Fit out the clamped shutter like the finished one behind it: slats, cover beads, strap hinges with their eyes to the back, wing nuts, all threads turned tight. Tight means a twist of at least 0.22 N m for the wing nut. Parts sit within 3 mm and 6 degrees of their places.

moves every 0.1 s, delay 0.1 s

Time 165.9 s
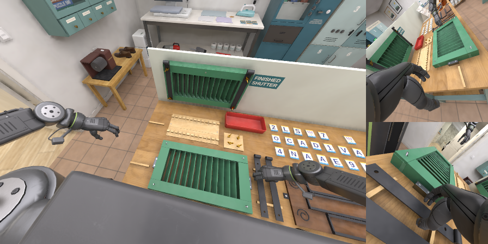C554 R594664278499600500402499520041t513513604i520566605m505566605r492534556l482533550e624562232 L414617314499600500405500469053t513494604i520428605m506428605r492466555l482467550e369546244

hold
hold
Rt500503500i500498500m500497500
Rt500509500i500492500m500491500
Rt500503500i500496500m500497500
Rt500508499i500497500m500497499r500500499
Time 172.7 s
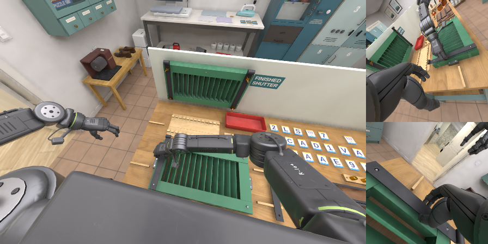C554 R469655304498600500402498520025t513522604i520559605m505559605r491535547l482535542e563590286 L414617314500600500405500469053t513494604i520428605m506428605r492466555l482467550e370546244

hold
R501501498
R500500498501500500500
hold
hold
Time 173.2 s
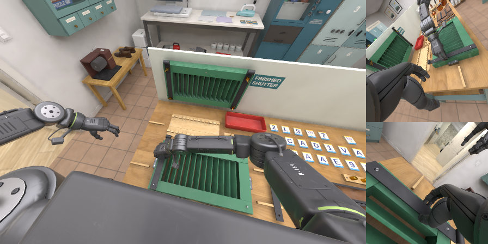C554 R469656304498600501402497520025t513522604i520559605m505559605r491535547l482535542e563590286 L414617314500600500405500469053t513494604i520428605m506428605r492466555l482467550e369546244

hold
R501499499t502519495i499491498m499490497r500501500
Rt501506498i500497499m500497499
Rt500499500i500501500m500501500r500499500
Rt500499500i500501500r500499500
Rt500498500i500502500m500502500
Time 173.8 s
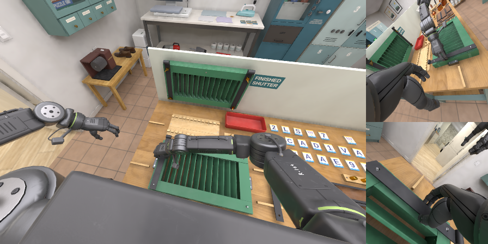C554 R469656304498600502402497520027t513521604i520560605m505560605r491535547l482535542e563590286 L414617314500600500405500469053t513494604i520428605m506428605r492466555l482467550e370546244

Rt500497500i500502500m500502500
Rt500493500i500506500m500506500r500500501l500500501
Rt500493500i500504500m500504500r500500503l500499503
Rr500501505l500498505
Rt500498500r500499505l500499504
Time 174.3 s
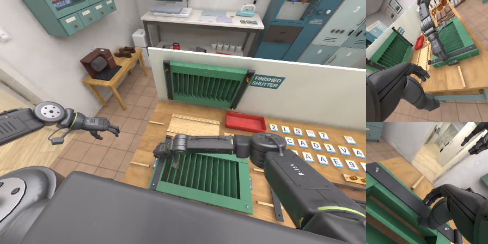C554 R469656304498600502402497520037t513515604i520565605m505565605r491534548l482534543e563590286 L414617314500600500405500469053t513494604i520428605m506428605r492466555l482467550e369546244

Rl500500502
Rr500500502l501500501
R501497499r500500502l501500501
R501486499e502491505
R503474498r500500502l500500501e507485507
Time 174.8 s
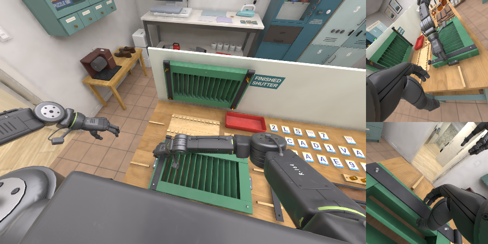C554 R469655304498600502402497520040t513513604i520565605m505565605r492534554l482533548e563590286 L414617314500600500405500469053t513494604i520428605m506428605r492466555l482467550e369546244

R517469496l500500501
R533473492r500500501l500500501
R550483489l500500501
R560492487 L502499498500500500500
R565498486
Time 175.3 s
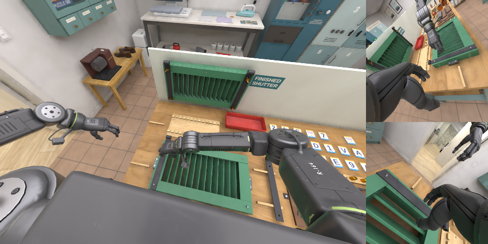C554 R481645301497600502402497520040t513513604i520565605m505565605r492534555l482533549e574585286 L414617314500600500405500469053t513494604i520428605m506428605r492466555l482467550e370546244

R565500486
R565501485e553478473 L500499499
R565501485
R566501485
R566501485
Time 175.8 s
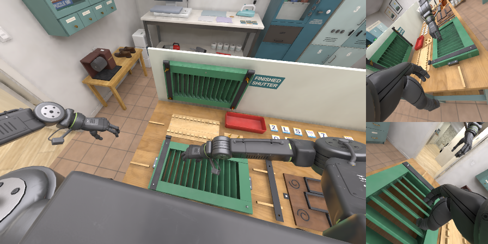C554 R509645296497600502402497520040t513513604i520565605m505565605r492534555l482533549e598577275 L414617314500600500405500469053t513494604i520428605m506428605r492466555l482467550e369546244

R566501485
R566501486
R566501486499500499500
R566501486
R566501486
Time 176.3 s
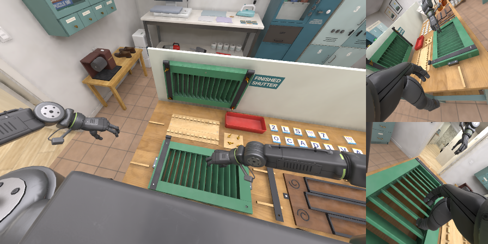C554 R537646290498600502402497520040t513513604i520565605m505565605r492534555l482533549e615565258 L414617314500600500405500469053t513494604i520428605m506428605r492466555l482467550e369546244

R566501486
R566501485
R566501485
R566502485
R565501486
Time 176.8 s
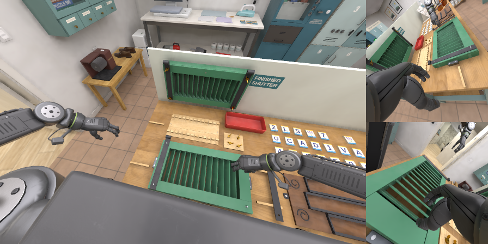C554 R565646284498600501402498520040t513513604i520565605m505565605r492534555l482533549e624558236 L414617314500600500405500469053t513494604i520428605m506428605r492466555l482467550e369546244

R565501486
R565501486
R565501486
R564503486499500499500
R556513488
